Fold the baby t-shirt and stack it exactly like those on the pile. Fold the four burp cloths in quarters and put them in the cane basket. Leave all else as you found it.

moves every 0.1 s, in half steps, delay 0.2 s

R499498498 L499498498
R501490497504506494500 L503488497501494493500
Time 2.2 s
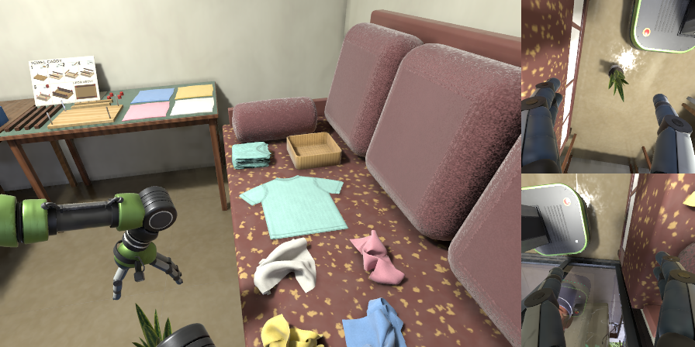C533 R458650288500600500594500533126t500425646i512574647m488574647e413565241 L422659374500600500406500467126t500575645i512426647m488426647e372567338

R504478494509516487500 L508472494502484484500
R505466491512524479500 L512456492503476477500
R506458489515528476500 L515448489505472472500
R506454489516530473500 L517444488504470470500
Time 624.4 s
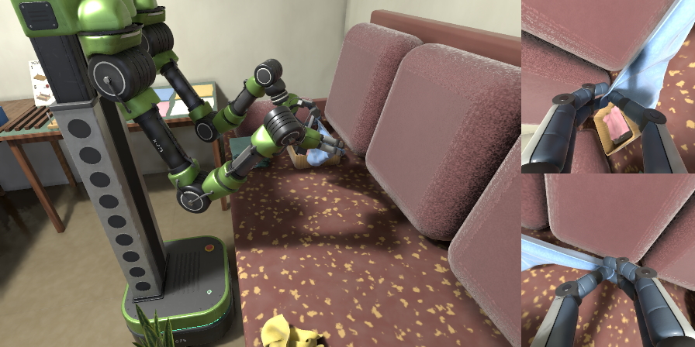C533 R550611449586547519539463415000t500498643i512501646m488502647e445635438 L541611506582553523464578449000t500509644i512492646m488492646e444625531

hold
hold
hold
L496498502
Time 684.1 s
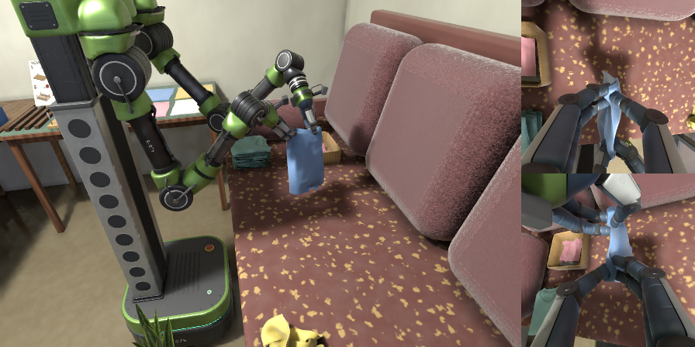C533 R518615491563571532522523405000t500496646i512513648m488513646e426641448 L539616494531594491506488401000t500510644i512497646m488496647e455619537

hold
hold
hold
hold
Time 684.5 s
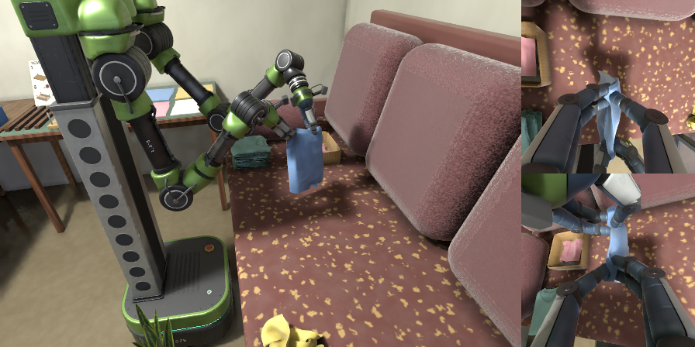C533 R518615491563571532522523405000t500496646i512513648m488513646e426641448 L539616494531594491506488401000t500510644i512497646m488496647e455619537

hold
hold
hold
hold
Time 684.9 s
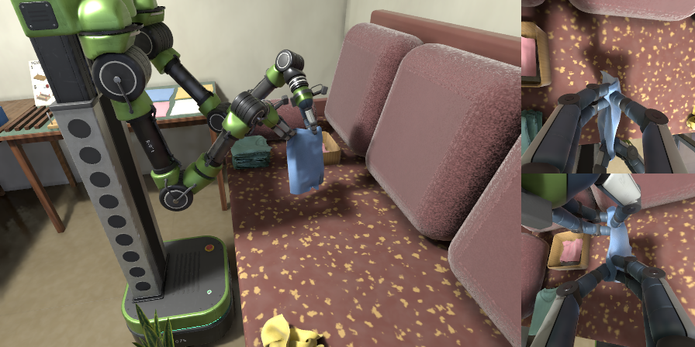C533 R518615491563571532522523405000t500496646i512513648m488513646e426641448 L539616494531594491506488401000t500510644i512497646m488496647e455619537

hold
hold
hold
hold
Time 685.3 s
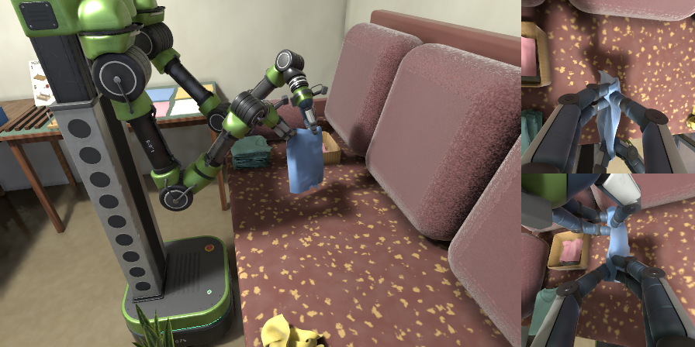C533 R518615491563571532522523405000t500496646i512513648m488513646e426641448 L539616494531594491506488401000t500510644i512497646m488496647e455619537

hold
hold
hold
hold
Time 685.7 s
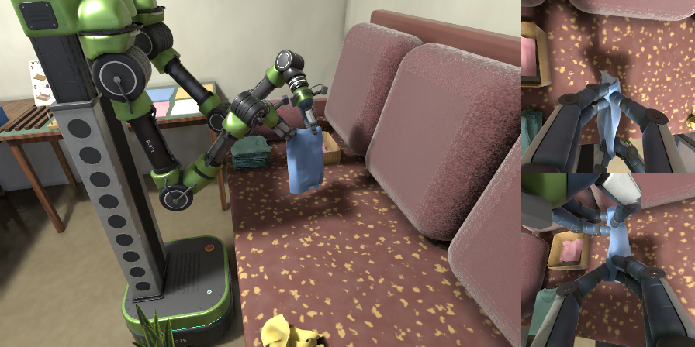C533 R518615491563571532522523405000t500496646i512513648m488513646e426641448 L539616494531594491506488401000t500510644i512497646m488496647e455619537

R503486527 L509492529499500498500
R511474552502498499500 L516482554498500496500
R519466575504498498500 L521472576
R520464583505498498500 L524470586498500495500
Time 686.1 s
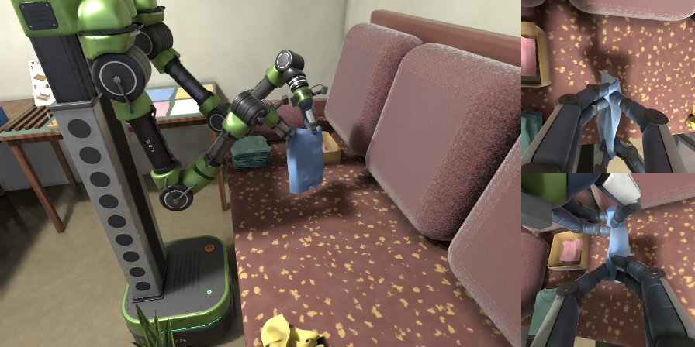C533 R518614492563571532522523405000t500496646i512513648m488513646e428640448 L539615496532594491506488401000t500510644i512497646m488496647e456618538

R521462585 L524470588
R519462586505498498500 L524470586498500495500
R521460585 L523468584
R522462587506498499500 L524470586498498496500
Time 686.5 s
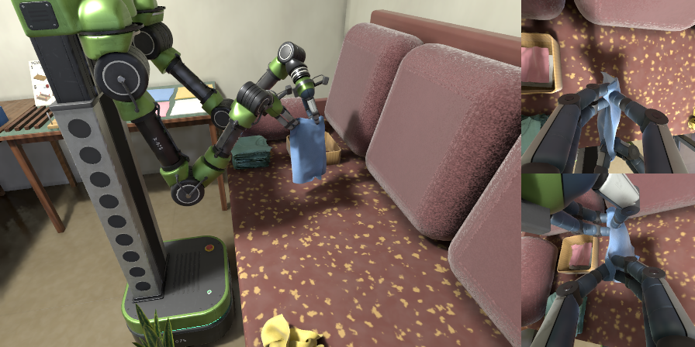C533 R522609505563570534523525406000t500496646i512513648m488513646e436638453 L543610509534593489505487401000t500510644i512497646m488496647e459617544

R523468590506498499500 L527476589
R525478594508498499500 L530484594
R526484596508498499500 L533488597
R529486597509498500500 L534490599
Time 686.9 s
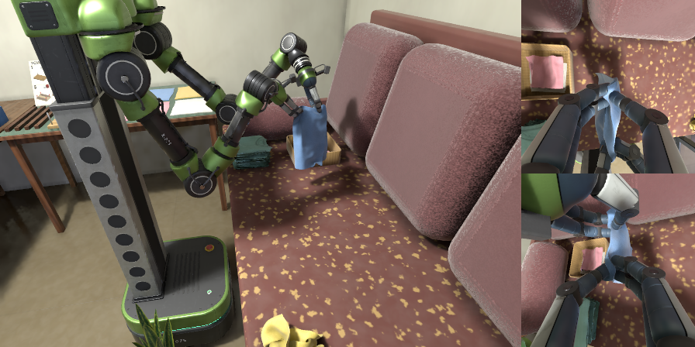C533 R527604519563569537524528407000t500496646i512513648m488513646e444635460 L547606522535593488505485401000t500510644i512497646m488496647e463614551

R529484597509498500500 L534490599
R529486599509498500500 L534490599
R527486598508496499500 L533492597
R527486598506496499500 L531492598
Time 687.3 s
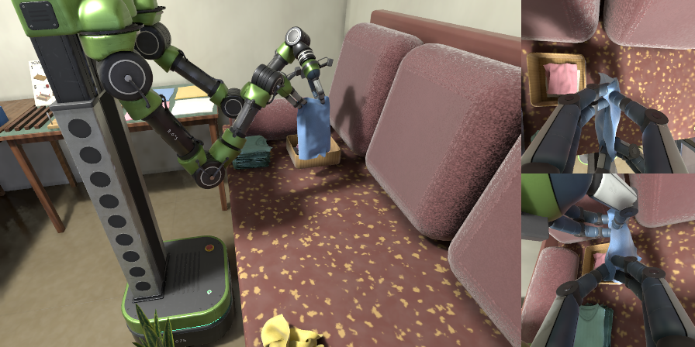C533 R532602534562567540525532408000t500496646i512513648m488513646e449631467 L553604538535593488505485401000t500510644i512497646m488496647e467610559

R520494597506498499500 L524500597
R511502598504498500500 L516506598502500499500
R505508599 L511514596503500501500
R503510598503498501500 L507516598505498502500
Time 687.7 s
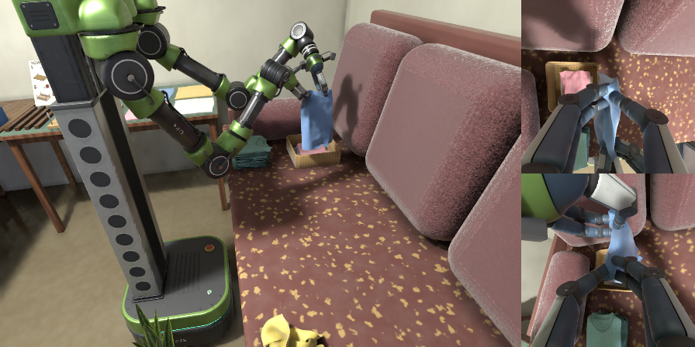C533 R537601549561566543526535410000t500496646i512513648m488513646e453627474 L557603553535593488505485401000t500510644i512497646m488496647e469606567

R502512596 L506516596
R500514597503498501500 L505520594505498502500
R494520593503500501500 L500526592505500502500
R488528589501500502500 L494534588506500504500
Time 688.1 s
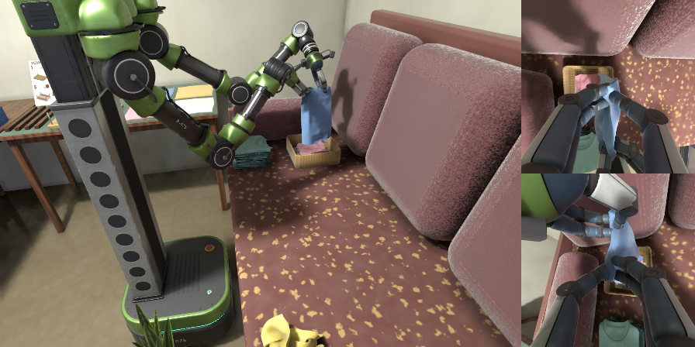C533 R539604565560566544527535410000t500496646i512513648m488513646e455623481 L559605569534593490506487401000t500510644i512497646m488496647e469603574

R482534587501500502500 L488540585506498504500
R481536583 L486542581506498504500
R483530565 L489536564
R486522546500500500500 L491526544
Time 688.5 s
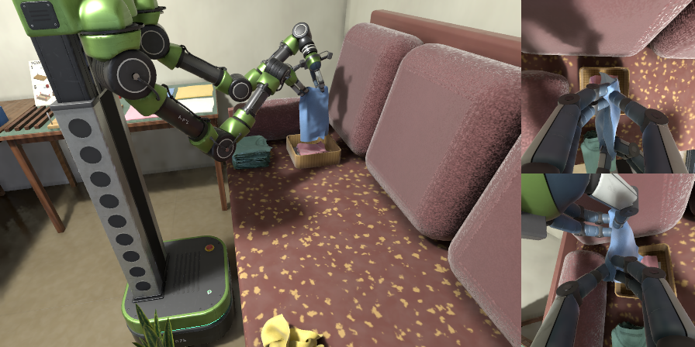C533 R538609579559567544526536410000t500496646i512513648m488513646e455620487 L558610583532594493506490401000t500510644i512497646m488496647e468603580

R489516529 L495520528504498500500
R490512522497500499500 L496516520
R491508515 L497512512
hold
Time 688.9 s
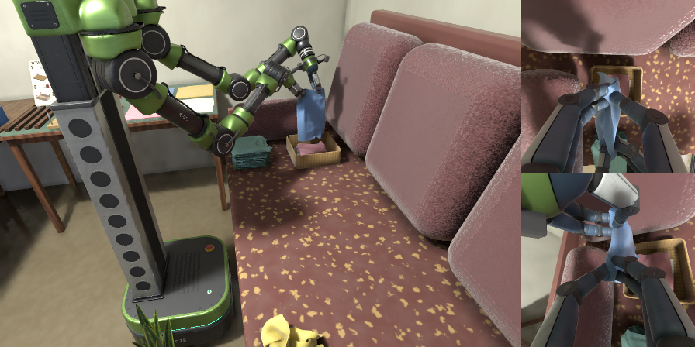C533 R537613587559568544526536410000t500496646i512513648m488513646e454619490 L557615591532595495507492401000t500510644i512497646m488496647e467603583

hold
hold
hold
hold
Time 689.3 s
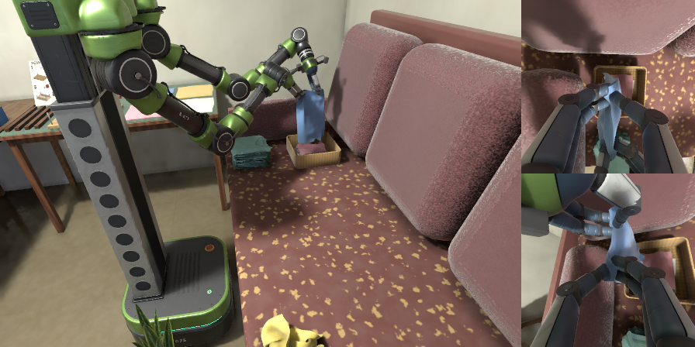C533 R536614588559568543526535410000t500496646i512513648m488513646e454619491 L557616592531595496507493400000t500510644i512497646m488496647e466604583

hold
hold
hold
hold
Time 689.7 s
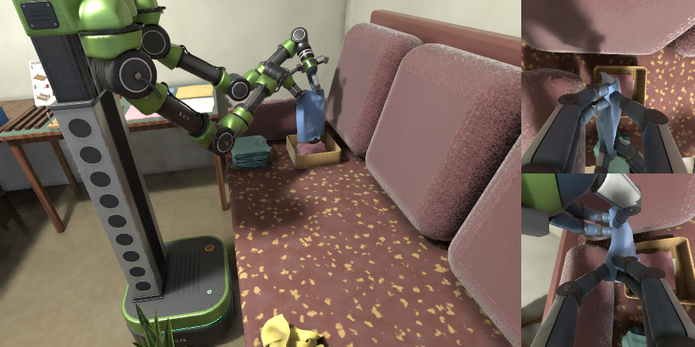C533 R536614588559568543526535410000t500496646i512513648m488513646e454618491 L557616592531595496507493400000t500510644i512497646m488496647e466604583

hold
hold
hold
hold
